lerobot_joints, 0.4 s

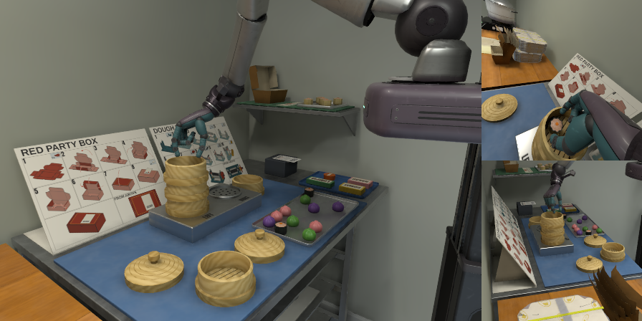R joints 4 67 -28 81 -86 -59 75, 622 -75 243, -7 29 -95, 90 43 7, 28, tips 15 17 124, 15 77 125, 6 43 73, -10 40 65, -21 39 58. Torso joints 920. Base. Camera 145 738 471, 35 -90 -26, -93 -36 1
{"j1.pos": 4.2, "j2.pos": 67.2, "j3.pos": -27.9, "j4.pos": 81.3, "j5.pos": -85.7, "j6.pos": -59.3, "j7.pos": 75.4, "grip.pos": 29, "thumb_x.pos": 15.1, "thumb_y.pos": 17.2, "thumb_z.pos": 124.0, "index_x.pos": 15.2, "index_y.pos": 76.6, "index_z.pos": 125.5, "middle_x.pos": 6.3, "middle_y.pos": 43.3, "middle_z.pos": 73.3, "ring_x.pos": -9.8, "ring_y.pos": 39.9, "ring_z.pos": 64.6, "little_x.pos": -21.0, "little_y.pos": 39.2, "little_z.pos": 58.4, "t1.pos": 920.2, "forward.pos": 0.0, "left.pos": 0.0, "turn_left.pos": 0.0}

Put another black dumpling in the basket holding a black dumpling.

{"j1.pos": 4.7, "j2.pos": 62.2, "j3.pos": -29.6, "j4.pos": 102.1, "j5.pos": -77.7, "j6.pos": -60.4, "j7.pos": 43.4, "grip.pos": 29, "thumb_x.pos": 15.2, "thumb_y.pos": 16.8, "thumb_z.pos": 124.0, "index_x.pos": 14.7, "index_y.pos": 76.8, "index_z.pos": 125.5, "middle_x.pos": 6.3, "middle_y.pos": 43.3, "middle_z.pos": 73.9, "ring_x.pos": -9.8, "ring_y.pos": 40.2, "ring_z.pos": 65.8, "little_x.pos": -21.0, "little_y.pos": 39.3, "little_z.pos": 59.0, "t1.pos": 921.0, "forward.pos": 0.0, "left.pos": 0.0, "turn_left.pos": 0.0}
